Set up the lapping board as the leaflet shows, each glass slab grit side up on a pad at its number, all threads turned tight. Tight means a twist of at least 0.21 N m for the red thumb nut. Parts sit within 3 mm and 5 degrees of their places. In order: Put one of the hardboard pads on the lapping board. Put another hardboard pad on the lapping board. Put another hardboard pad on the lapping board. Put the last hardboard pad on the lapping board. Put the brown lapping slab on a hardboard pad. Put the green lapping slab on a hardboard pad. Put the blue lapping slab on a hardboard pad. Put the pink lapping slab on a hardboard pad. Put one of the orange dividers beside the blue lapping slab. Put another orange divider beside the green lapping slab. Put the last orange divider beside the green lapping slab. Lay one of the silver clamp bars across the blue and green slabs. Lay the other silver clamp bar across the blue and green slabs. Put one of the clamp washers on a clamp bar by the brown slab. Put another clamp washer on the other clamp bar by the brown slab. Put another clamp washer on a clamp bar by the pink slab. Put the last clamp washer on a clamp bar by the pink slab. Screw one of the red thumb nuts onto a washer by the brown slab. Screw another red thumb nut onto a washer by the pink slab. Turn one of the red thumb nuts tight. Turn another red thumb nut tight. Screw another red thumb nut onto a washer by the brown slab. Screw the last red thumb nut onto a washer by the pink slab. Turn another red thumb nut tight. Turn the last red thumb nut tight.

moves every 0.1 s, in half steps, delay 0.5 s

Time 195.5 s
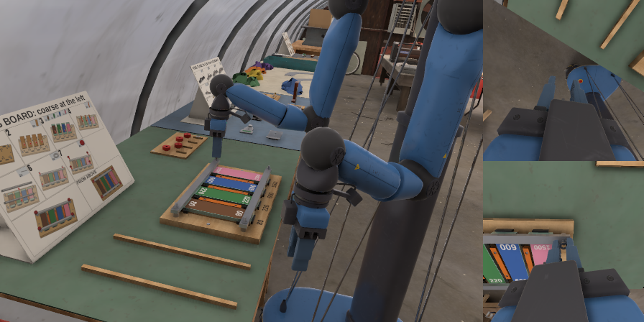C522 R494617542500600500505500600015e571579543 L539611398495600497493503600032e607580438

R500508500
R502508501
R502508501
R500506500
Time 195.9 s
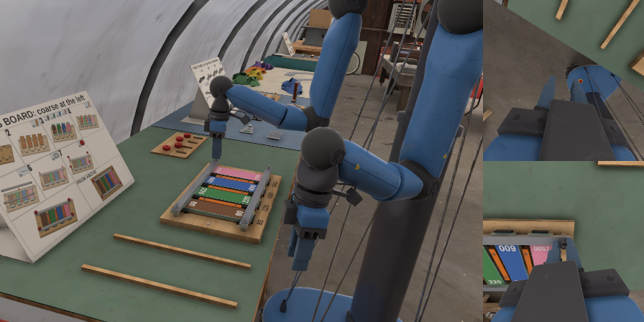C522 R494619542500600500505500600015e572579543 L539611398495600497493503600032e607580438

hold
hold
R500502500500500500511
hold
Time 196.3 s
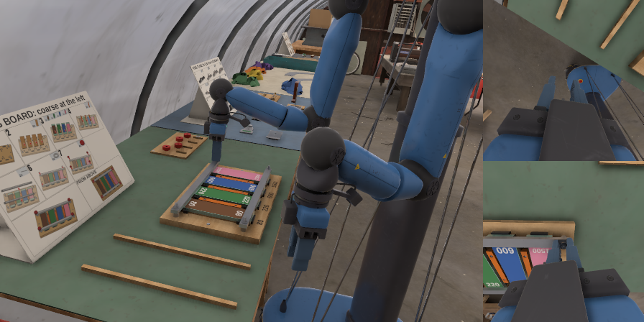C522 R494621542500600500505500600015e572579543 L539611398495600497493503600032e607580438

hold
hold
hold
hold
R498488499501500503500
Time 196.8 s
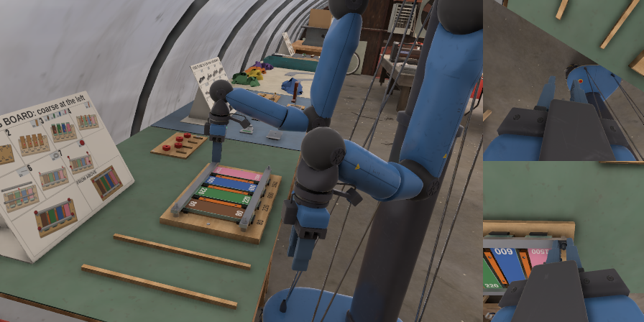C522 R494621542500600500505500600015e572579544 L540611398495600497493503600032e607580438

R497474501499500506500
R494460519499502506500
R489452544500502504506
R478466577502504501500
R472488604501508498500
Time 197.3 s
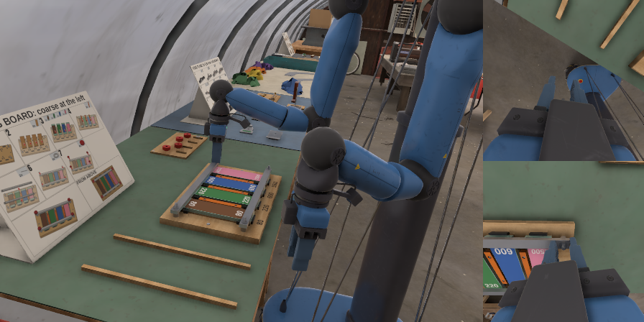C522 R494621542500600500505500600026e572579544 L540611398495600497493503600032e607580438

R470500616502508497500
R469500618502508497500
R470500616500508496500
R472500617499508497500
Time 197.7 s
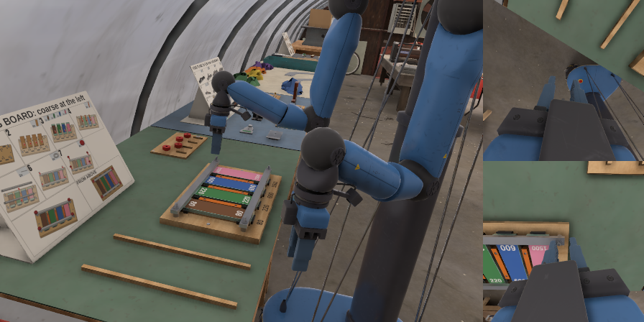C522 R492612549495600500506500600026e569579545 L540611398495600497493503600032e607580438

R472498617501508498500
R469498618503508499500
R469500618503508499500
R470504612501508498500
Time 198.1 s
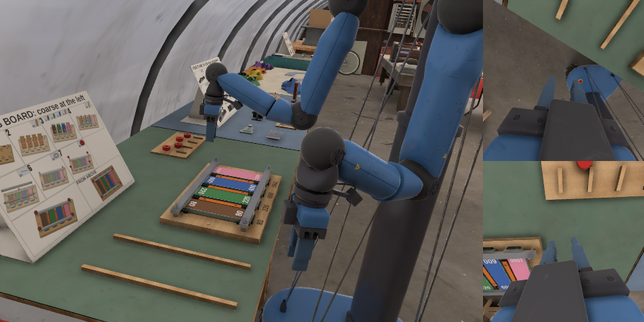C522 R485612574498600500512500599032e557576552 L539611398495600497493503600032e607580438

R476522589500506500500
R484540562502504501500
R492540530
R497530510
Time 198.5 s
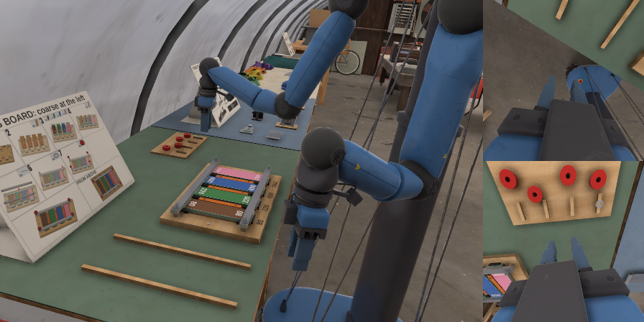C522 R479612599500600500518500598032e546570564 L539611398495600497493503600032e607580438

R498516499
hold
R500500500500500500500
hold
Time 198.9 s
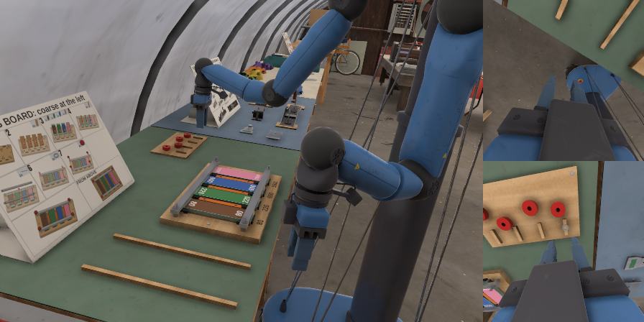C522 R474618617500600500522500598032e540565572 L539611398495600497493503600032e607580438

R500500500
hold
hold
hold
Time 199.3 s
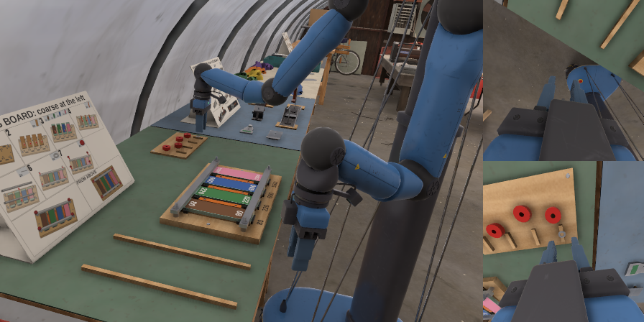C522 R474621617500600500522500598032e540565572 L539611398495600497493503600032e607580438

R493506501
R487514499
R487524499
R490532501
R496526500
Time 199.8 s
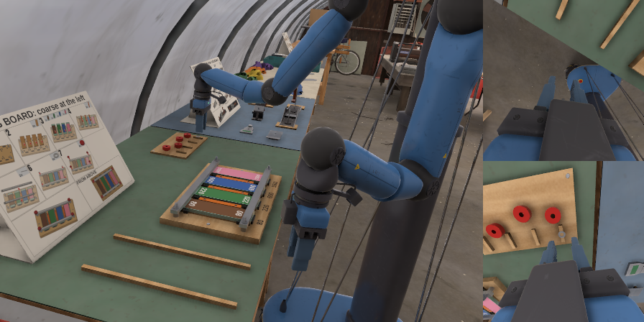C522 R474621617500600500522500598032e540565572 L539611398495600497493503600032e607580438

R500514500
R500506500
hold
R500500500
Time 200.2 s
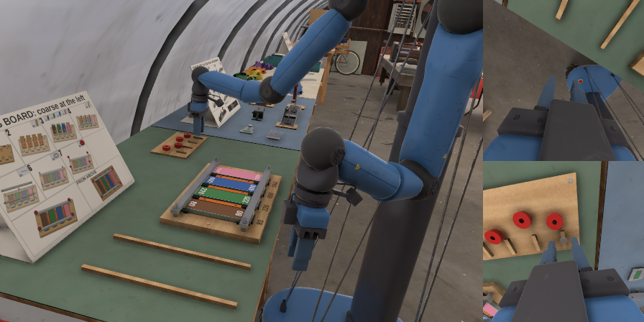C522 R471626617500600500522500598032e537563573 L539611398495600497493503600032e607580438

R500500500500500500468
hold
hold
R502500501
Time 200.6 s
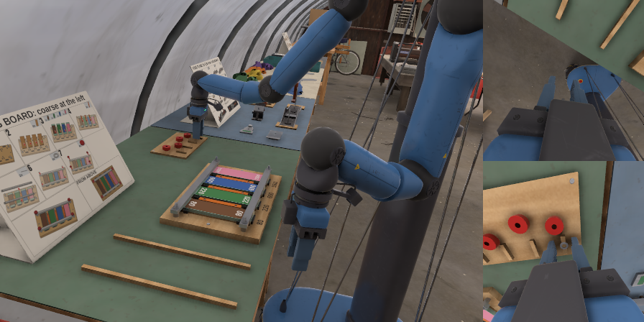C522 R471628617500600500522500598032e537563573 L539611398495600497493503600032e607580438

hold
hold
R500500500
hold
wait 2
